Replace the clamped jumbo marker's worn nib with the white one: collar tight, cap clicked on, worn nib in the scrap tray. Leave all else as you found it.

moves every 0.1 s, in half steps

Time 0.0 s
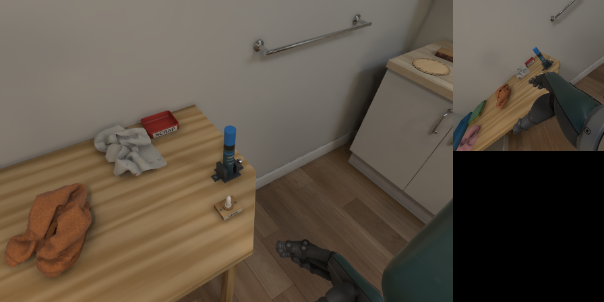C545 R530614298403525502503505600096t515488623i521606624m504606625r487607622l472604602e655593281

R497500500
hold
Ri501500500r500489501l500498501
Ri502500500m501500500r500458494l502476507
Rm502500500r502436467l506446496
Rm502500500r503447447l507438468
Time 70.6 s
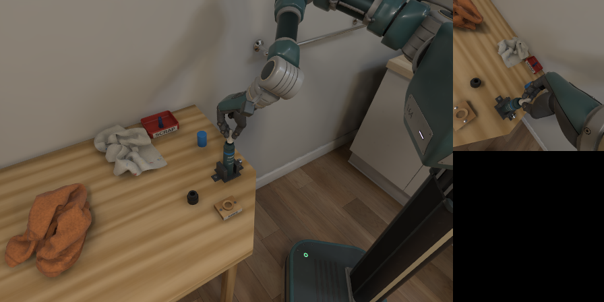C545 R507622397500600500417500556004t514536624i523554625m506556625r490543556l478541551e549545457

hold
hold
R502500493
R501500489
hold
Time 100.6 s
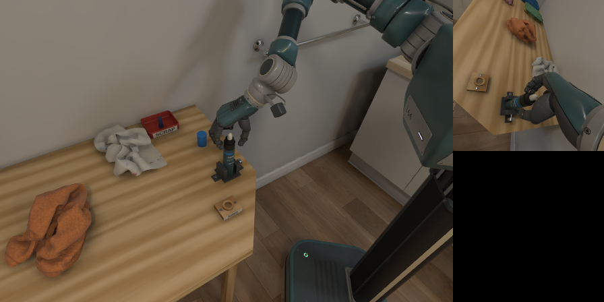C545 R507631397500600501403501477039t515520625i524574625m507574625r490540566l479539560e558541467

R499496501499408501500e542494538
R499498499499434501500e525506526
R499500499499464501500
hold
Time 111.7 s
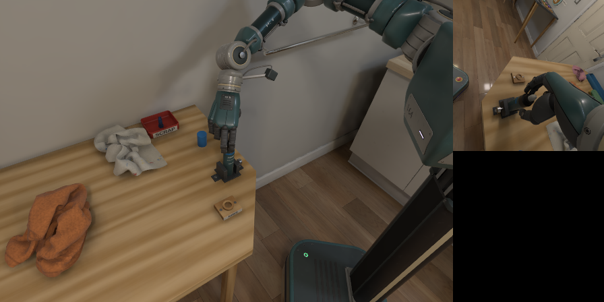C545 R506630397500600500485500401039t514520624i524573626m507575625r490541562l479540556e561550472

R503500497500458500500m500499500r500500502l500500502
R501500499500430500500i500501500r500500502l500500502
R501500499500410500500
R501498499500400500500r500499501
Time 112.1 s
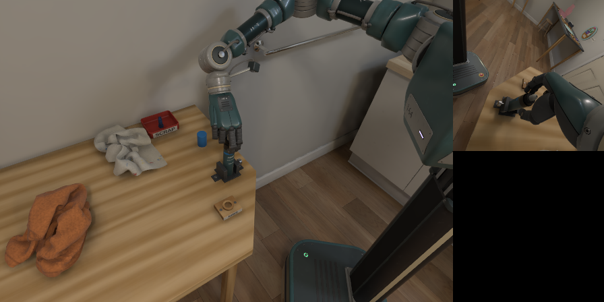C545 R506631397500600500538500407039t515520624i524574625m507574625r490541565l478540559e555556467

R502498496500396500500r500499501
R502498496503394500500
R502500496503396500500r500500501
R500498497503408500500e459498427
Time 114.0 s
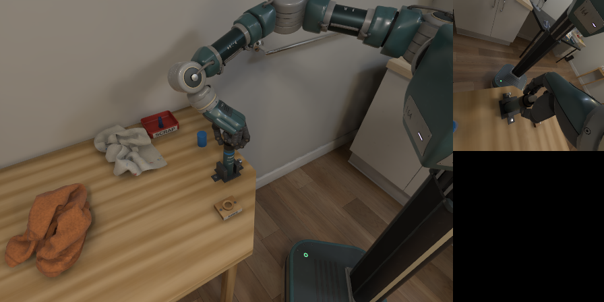C545 R506630397500600500599500485028t515524624i524566626m507568626r490540566l478540559e540559445

Rt503527492i498490497m499489496r500500497l501500498
Rt504539484i497484493m499483492
Ri498483494r500500497l501500497
R503498497500512500500i498482493m499482492r500500497
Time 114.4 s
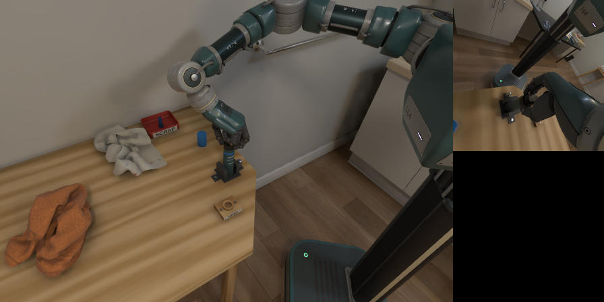C545 R506631397500600500599500484023t516529624i524566625m506568625r490540563l479540557e540559445

R503498497500532500500i498482494l500500498
R504498499500552500500r500500497l500500498
R503498497500566500500
R503498495500568500500t509535484i496484494r500500497l500501498
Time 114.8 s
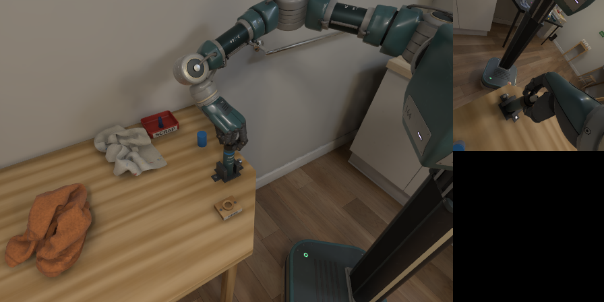C545 R506631398500600500589500454022t509529623i525564625m505568625r490540560l479540554e544559451

R502498493500558500500e523496538
R500498494500538500500t515535485m500480492r500501498l500501498
Rt518535485i497486495r500501498l500501498
hold
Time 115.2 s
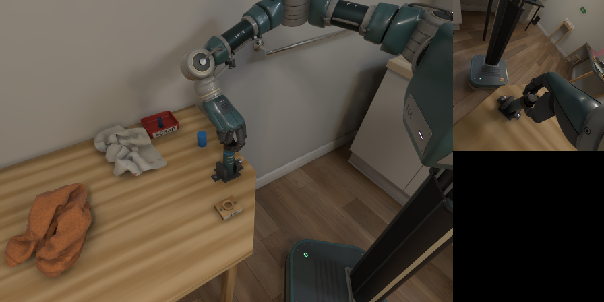C545 R507631398501600500573500431021t505530623i525563624m506568625r490541558l478541552e547559457

Rt520535485r499501499
Rt521536484i496485494
hold
Rt521536483r500502499
hold
Rt517533487i496485495m499483493r500501499
Rt510516496i498493498m500492497r500499500
Rt500499500i500499500m501500500
Rt500499500i500501500m500501500
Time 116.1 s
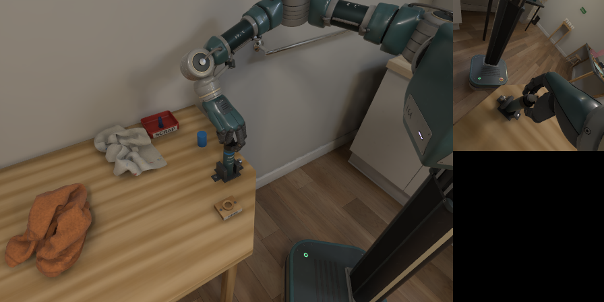C545 R507631397501600500573499431023t505528623i526564625m507569625r490542556l478542551e547559457

Rt501498500i500502500m500502500
Rt501499500i499502500m499502500
Rt501497500i500503500m500504500
Rt505493501i499506500r500500503l500500503
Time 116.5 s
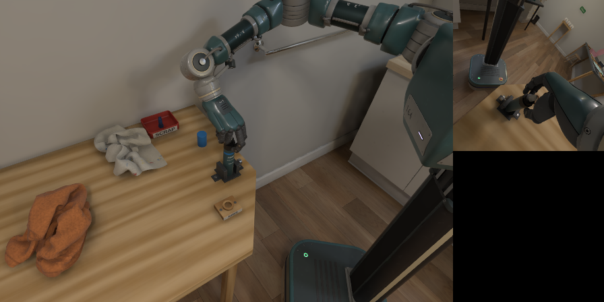C545 R506630397501600500572500431029t506525623i526568625m506572625r490542556l478542551e547559457

Rt507495501i499507500m500501500r500499503l500499504
Rt507497501i498504500r500498507l501497504
Ri499500500m500499500r500499505l501498504
Rt503500500r500500504l500500503
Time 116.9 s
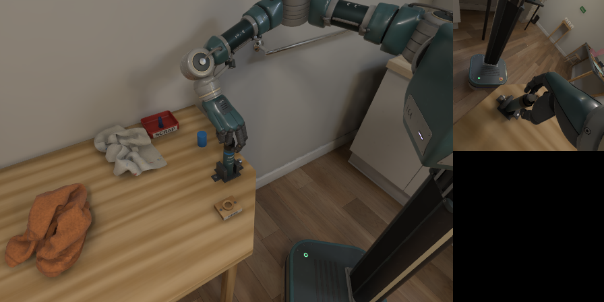C545 R506630397500600500572500431036t513521624i524573625m506572625r490540562l479539556e547559457

Rr500501503l500501503
Rr500500502l500500502
Rr500500502
Rt500498500i500502500m500502500r500499501
R503488497t500495500i500506500m500505500l501500501
R503472497
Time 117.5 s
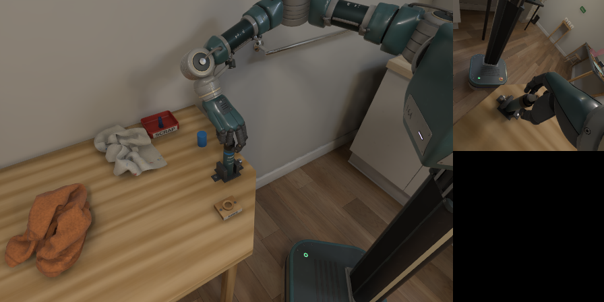C545 R506630397501600500572500431039t515520624i524574625m506574625r490540566l478539559e547558457

R501450499
R501434499
R496432504500510500500
R489442515500524500500
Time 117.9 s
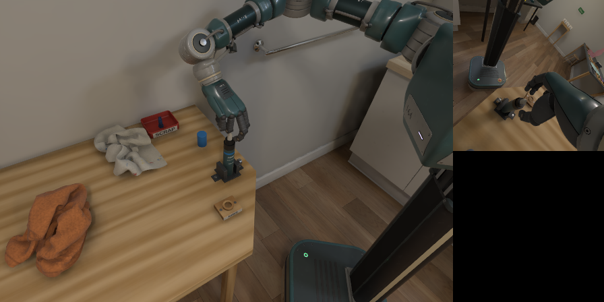C545 R506620397500600500572500431045t515517624i524578625m506577625r490540566l479539560e549553458

R475464538500540500500
R459486560500552500500
R448518578500560500500
R441542584501562501500
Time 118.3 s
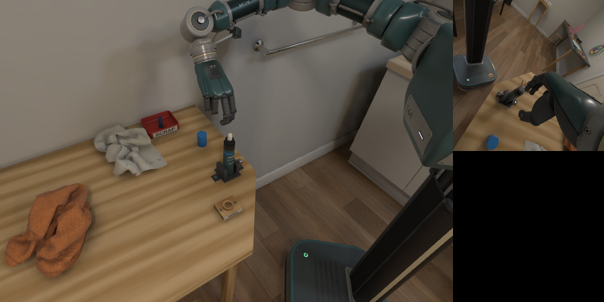C545 R500614407500600500548500412046t515517624i524578625m506577625r490540566l479539560e555552466

R444566582501560501500
R447582573501556501500e510540515
R461596559500548500500e504546507
R472600541501540501500e503550503
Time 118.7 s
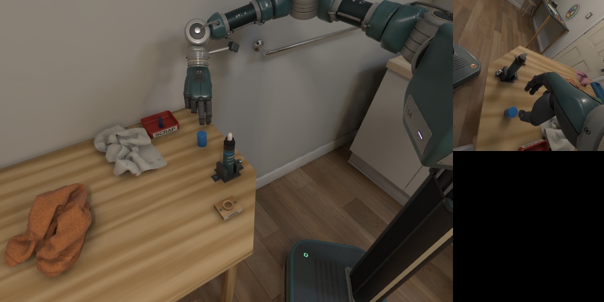C545 R487631425501600500503500400046t515517624i524578625m506577625r490540566l479539560e557560469

R486586520501528501500e499542499
R495560507501516501500
R500530497
hold
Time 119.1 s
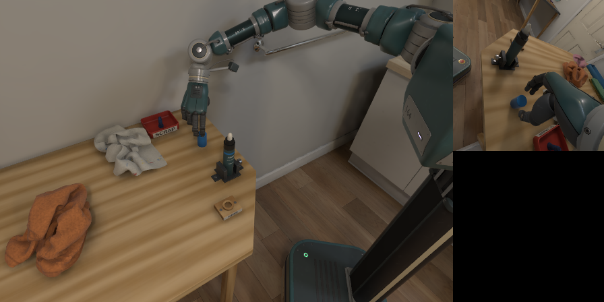C545 R485645429500600500489500401046t515517624i524578625m506577625r490540566l479539560e557566469

hold
hold
hold
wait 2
R503510497
